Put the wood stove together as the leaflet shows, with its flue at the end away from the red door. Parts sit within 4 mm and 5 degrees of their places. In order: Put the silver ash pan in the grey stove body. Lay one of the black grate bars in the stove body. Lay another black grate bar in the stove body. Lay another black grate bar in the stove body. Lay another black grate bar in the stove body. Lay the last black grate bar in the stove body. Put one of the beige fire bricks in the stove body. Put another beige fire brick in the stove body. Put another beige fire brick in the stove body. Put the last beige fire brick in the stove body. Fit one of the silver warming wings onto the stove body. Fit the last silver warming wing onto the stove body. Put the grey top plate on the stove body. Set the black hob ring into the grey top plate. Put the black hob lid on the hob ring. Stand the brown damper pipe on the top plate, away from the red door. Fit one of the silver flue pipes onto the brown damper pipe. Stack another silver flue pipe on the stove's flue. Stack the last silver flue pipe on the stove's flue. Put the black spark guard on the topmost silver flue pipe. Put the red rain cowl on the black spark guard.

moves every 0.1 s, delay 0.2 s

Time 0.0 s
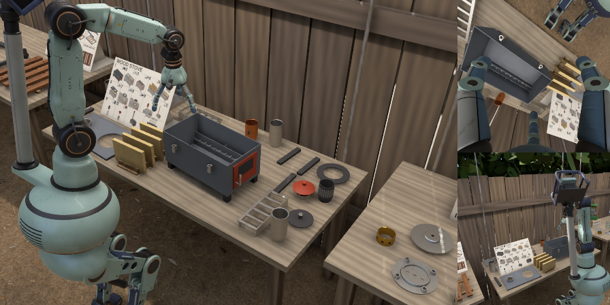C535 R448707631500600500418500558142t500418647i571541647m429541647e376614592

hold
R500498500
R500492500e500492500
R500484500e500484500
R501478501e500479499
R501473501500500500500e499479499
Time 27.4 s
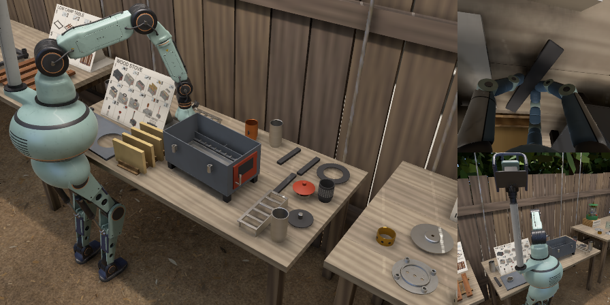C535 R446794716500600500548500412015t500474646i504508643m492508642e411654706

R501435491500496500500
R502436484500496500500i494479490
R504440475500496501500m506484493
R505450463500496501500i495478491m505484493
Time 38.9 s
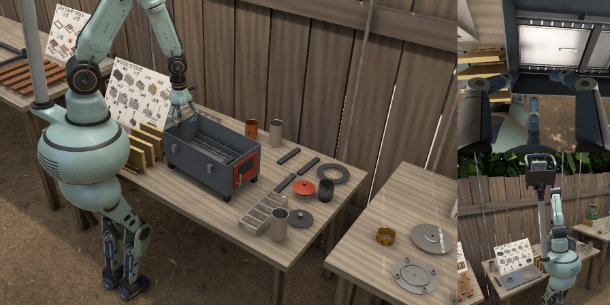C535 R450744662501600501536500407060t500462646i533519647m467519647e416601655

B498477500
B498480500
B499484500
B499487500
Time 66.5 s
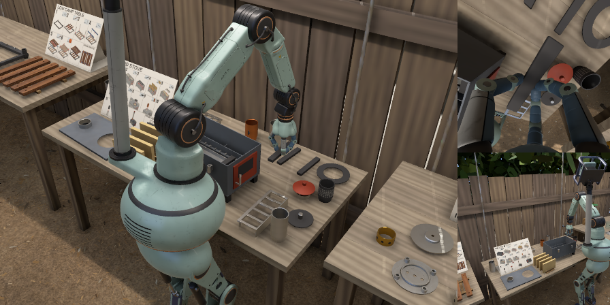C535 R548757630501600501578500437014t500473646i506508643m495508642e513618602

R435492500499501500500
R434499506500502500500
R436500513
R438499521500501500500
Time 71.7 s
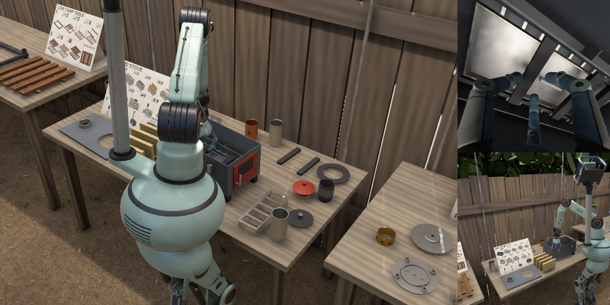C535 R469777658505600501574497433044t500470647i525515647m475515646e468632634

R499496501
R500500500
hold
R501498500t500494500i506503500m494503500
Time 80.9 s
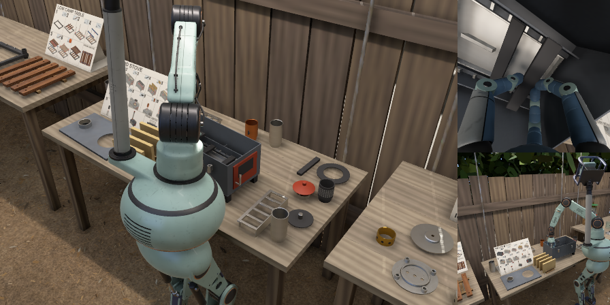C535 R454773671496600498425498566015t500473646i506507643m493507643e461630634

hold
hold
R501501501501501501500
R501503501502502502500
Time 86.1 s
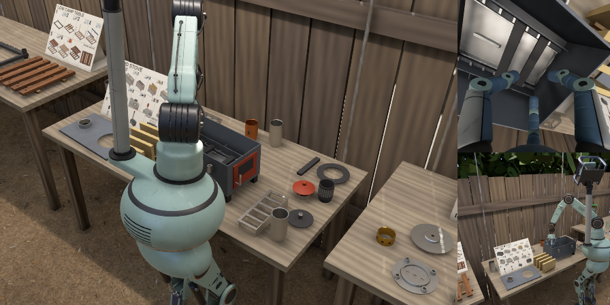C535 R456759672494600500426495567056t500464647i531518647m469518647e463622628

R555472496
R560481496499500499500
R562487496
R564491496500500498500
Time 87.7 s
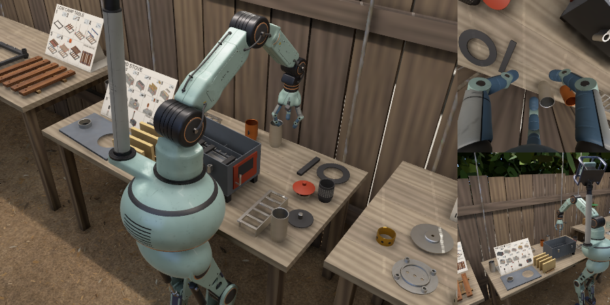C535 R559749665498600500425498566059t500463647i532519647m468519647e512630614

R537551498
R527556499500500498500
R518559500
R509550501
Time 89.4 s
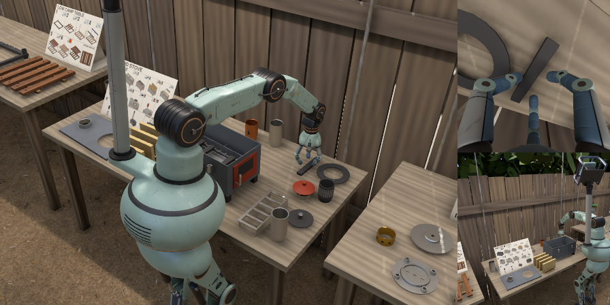C535 R581796663500600500425500566046t500471647i528516647m473516647e529681617

R500506500501500500500t500500499i496497500m504497500
Ri496498500m501499500
Ri496498500
Ri496498500m499501500
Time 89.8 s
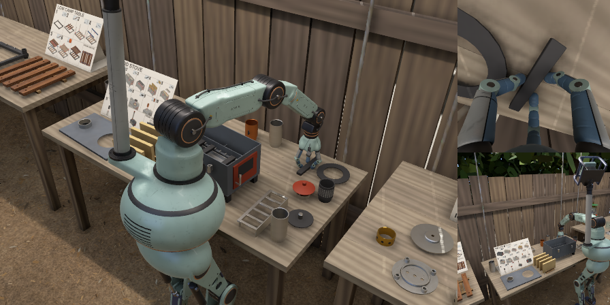C535 R582801663501600500425500566037t500475647i524514646m477513647e529686617

Ri496498500
Ri496498500
Rm500501500
Ri496498500
Rt500505499i494497498m507497498
Rt500514495i484490492m518490492
Rt500522490i476485485m526485485
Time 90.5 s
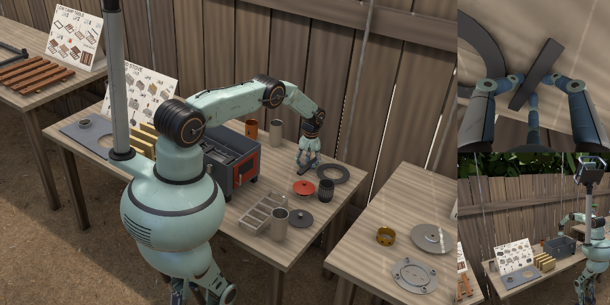C535 R581801663500600501425500566035t500473646i520512646m477513646e529686617

Rt500523489i478484485m522485486
Rt500524489i485484489m513486491
Rt500523489i486486489m512487491
hold
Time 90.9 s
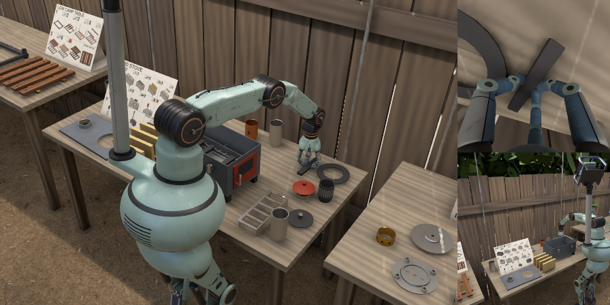C535 R582801663501600500425500566016t500476646i506510641m493510641e529686617

Ri487485488
R500495500
R499484500
R500467500
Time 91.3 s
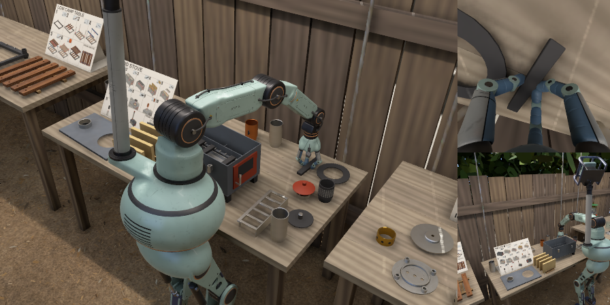C535 R582801663501600500425501566016t500476646i505510641m493510641e529686617

R498453499
R495443499t500524489i488485489m512486490
R492439498
R486438496499500501500
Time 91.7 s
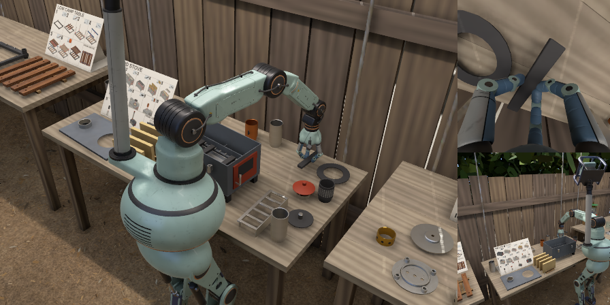C535 R581789663501600501425500566016t500476646i505510641m493510641e529673617

R480440494
R471445493
R462451491499500501500
R454460489
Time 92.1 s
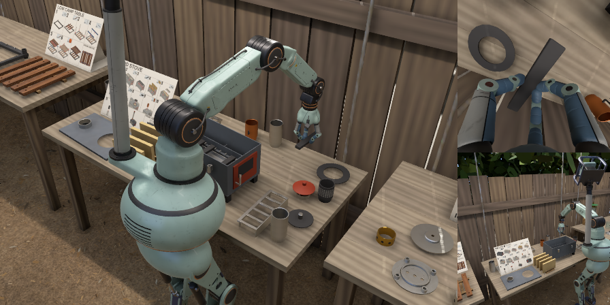C535 R577766662500600500425500566016t500476646i506510641m493510641e524647615

R450472488499500501500i488484489m511485490
R455484489
R466492492499500501500
R479497495
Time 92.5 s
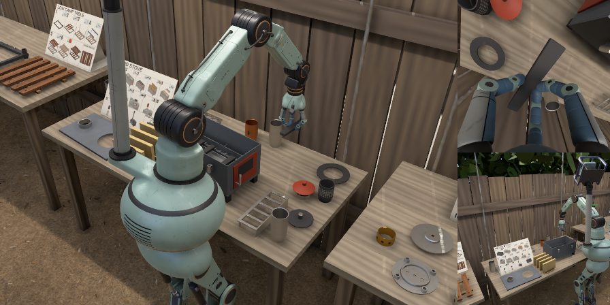C535 R557746657500600500425500566016t500476646i506510641m493510641e512625610

hold
hold
R500499500t500524488i489483488
B499502500
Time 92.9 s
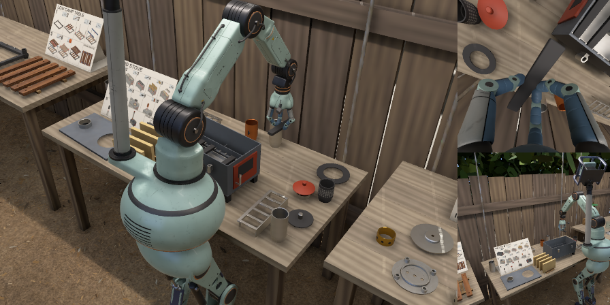C535 R547745654499600499425500566016t500476646i505510642m493510641e507619609

B496507500
B492515500
B487522500
B484527500
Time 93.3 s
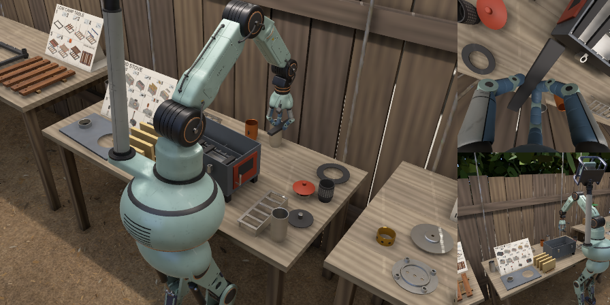C535 R547745655499600499425500566016t500475646i506510642m493510641e506620609

B483530500
Ri489482489m510484490 B482532499
B481533499
B481532500
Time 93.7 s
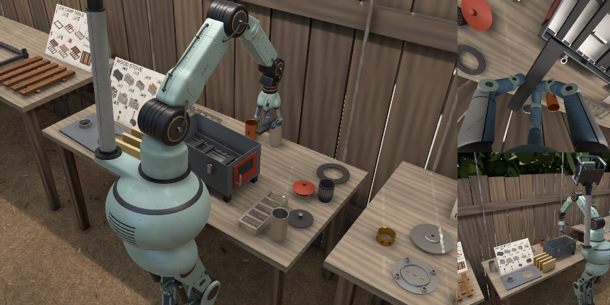C535 R533745656499600499425500566016t500475646i506510642m493510641e493620611

B483529500
B487523500
B490518500
B494511500
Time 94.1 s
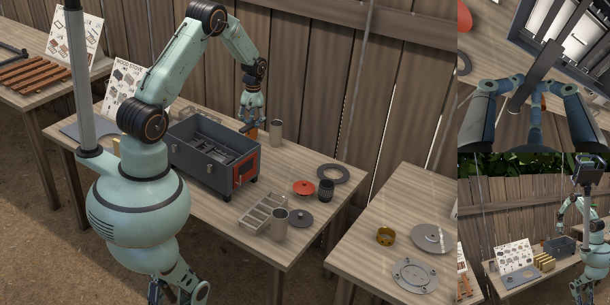C535 R517744658499600499425500566015t500475646i505509642m493509641e477620613

hold
Ri491482489
hold
hold
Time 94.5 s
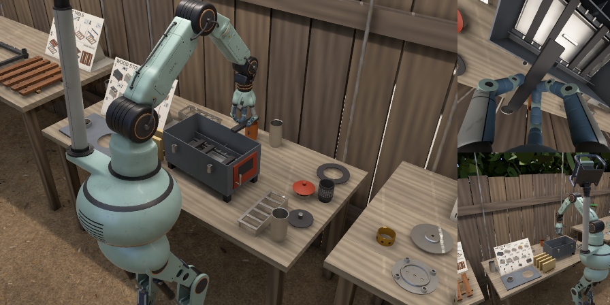C535 R511744659499600499425500566015t500475646i505509642m493509641e471620614

hold
hold
hold
R499499498
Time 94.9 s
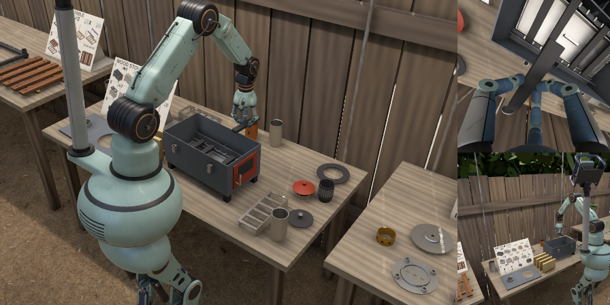C535 R512745659499600499425500566015t500475646i505509642m493509641e472620614

R493499490
R484499480
R472499469
R461499465499500501500
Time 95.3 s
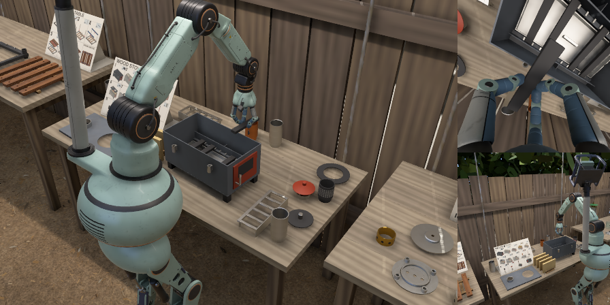C535 R511745657499600499425500566015t500475646i505509642m493509641e471618613

R450499478
R445503496
R452518512499500501500
R463536518i492482490m509484491
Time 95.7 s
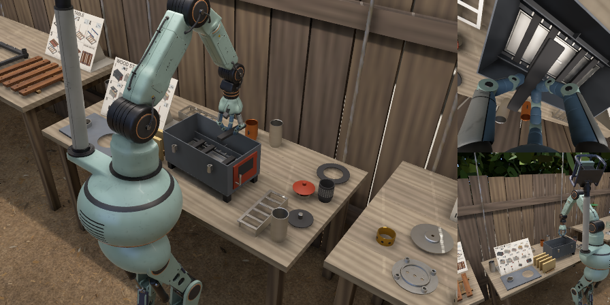C535 R495745645498600499425500567015t500475646i506509642m493509641e464610608

R477549515499500501500
R490551508
R496542503
R499528501
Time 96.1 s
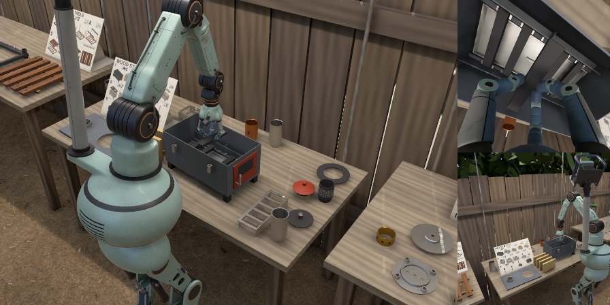C535 R478759650498600497425500567015t500475646i506509642m493509641e461617619

R500513500500500500500
hold
hold
R500499499
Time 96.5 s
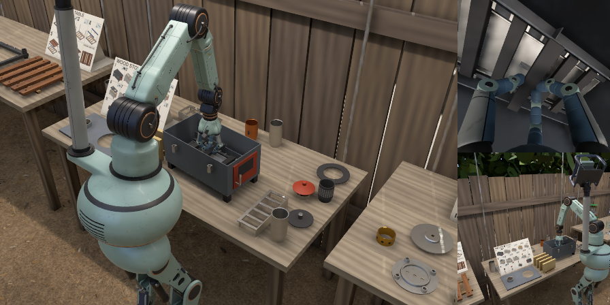C535 R477772651497600497425500567015t500475646i506509642m493509641e464628626

hold
R500502500
R500504500
R500504500
R500504500
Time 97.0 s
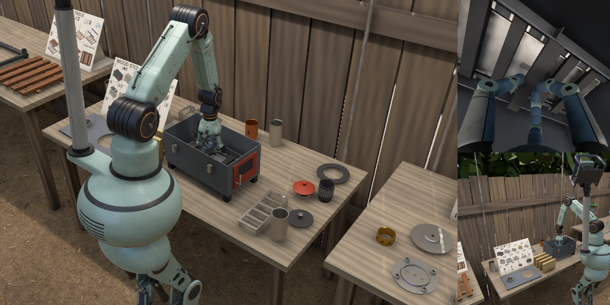C535 R477773651497600497425500567015t500475646i506509642m493509641e464628627

R499504500i493481491m508483491
R499505500
R500505500
R500505500
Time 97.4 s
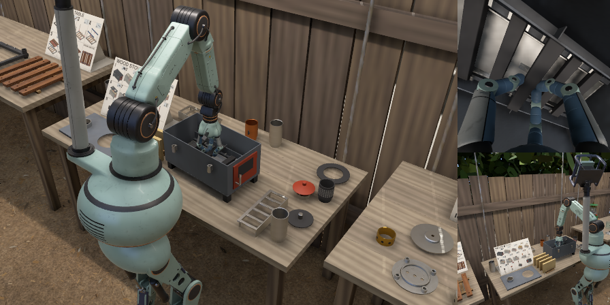C535 R477775651497600497425500567015t500475646i506509642m493509641e464630628

R500504500
R500504500
R500504500
R500505500
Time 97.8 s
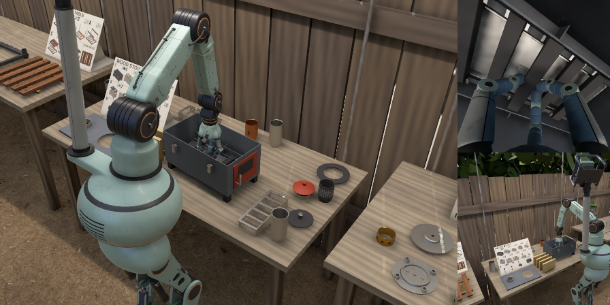C535 R477778651497600497425500567015t500475646i506509642m494509641e465632629

R500505500
R500504500
R500504500
R500505500
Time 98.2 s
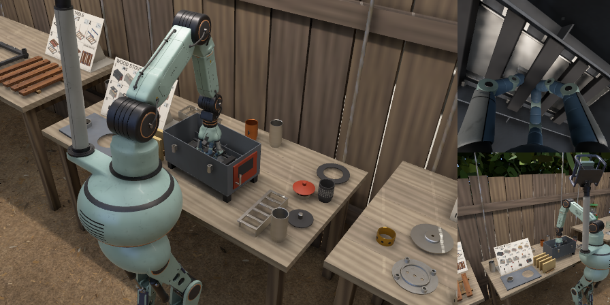C535 R477781651497600497425500567015t500475646i506509642m494509641e466634630

R500505500
R500504500
R500502500i493481490m507483491
hold
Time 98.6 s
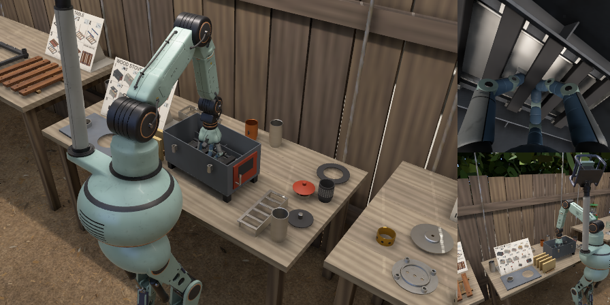C535 R477783651497600497425500567015t500475646i506509642m493509641e466636631

Ri486487487m513488489
R500499500
hold
hold
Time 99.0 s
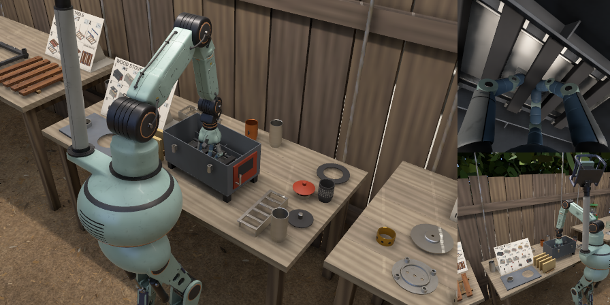C535 R477783651498600497425500566015t500475646i506509642m494509641e466637631

hold
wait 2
R501500499t500513495i492492494m507492495
Rt500501500i499499500m501499500
Rt500498500i502501500m498501500
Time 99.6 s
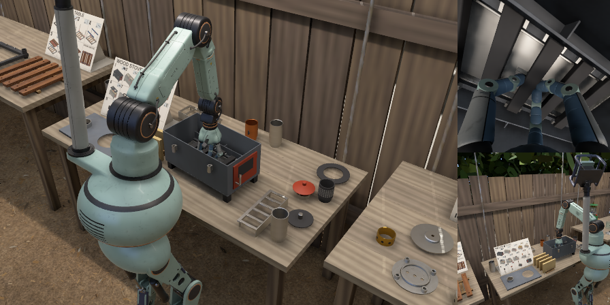C535 R477783651498600497425500567015t500476646i506510642m494510641e466637631

Rt500496500i503502500m497502500
Rt500494500i511504501m490504501
Rt500493500i517505503m484505504
Rt500498500i515503503m486503504
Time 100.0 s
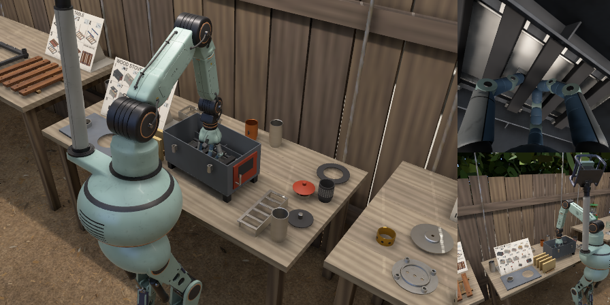C535 R477783651498600497425500567021t500473646i507511642m492511642e466637631

Rt500502500i509501503m491501503
R500495500m495500501
R500484500i502500501
R500476500
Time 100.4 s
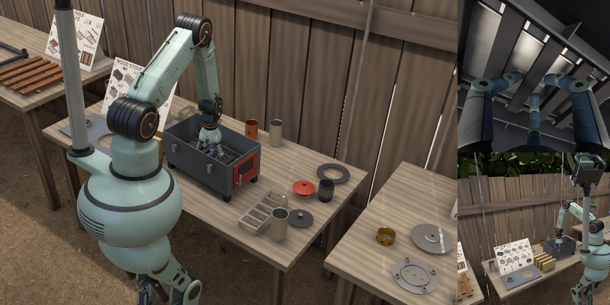C535 R477783651498600497425500567042t500468646i524515646m477515646e466637631

R500474500i501500500m499500501
R499481499500500501500
R500491500
hold
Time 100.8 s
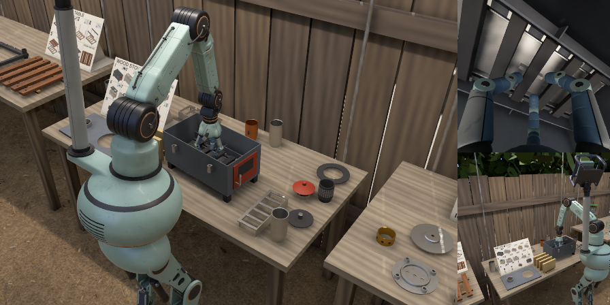C535 R477774651498600497425500567043t500470646i525515647m474515646e464629627

hold
R500500500
R499494500500502500500t500502500i498498499m503498499
R498482501500504500500t500509497i489493496m512493495
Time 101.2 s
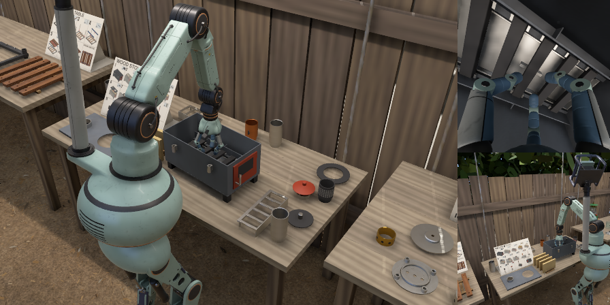C535 R477772651497600497425499567044t500470646i526515647m474515647e464627626

R494468503500509499500t500502500i497498500m504498499
R487455505500515499500t500509497i489494496m512493496
R476450511500520500500t500500501i500500501m500500501
R464455517500524500500t500498501i504502502m496503502
